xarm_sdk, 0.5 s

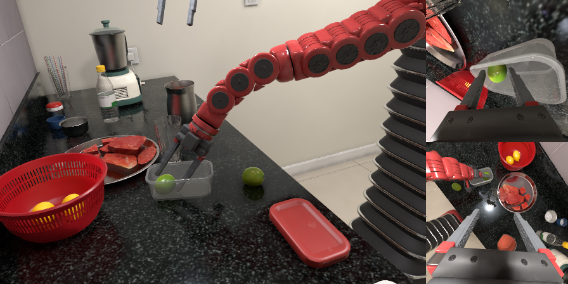R 688 -236 380, 33 29 -90, 75 -66 6, 80. L 804 5 39, 62 -5 -78, -58 64 -50, 53. Camera 917 691 462, -29 -85 -44, -93 35 -6
right.set_servo_cartesian([687.5, -235.8, 380.4, 176.1, -25.5, 50.5])
right.set_gripper_position(850)
left.set_servo_cartesian([803.7, 4.8, 38.6, -147.2, 21.7, -124.6])
left.set_gripper_position(562)

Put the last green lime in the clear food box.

right.set_servo_cartesian([687.2, -235.8, 380.6, 176.0, -25.5, 50.5])
left.set_servo_cartesian([766.4, 15.7, 100.1, -147.4, 20.7, -123.6])
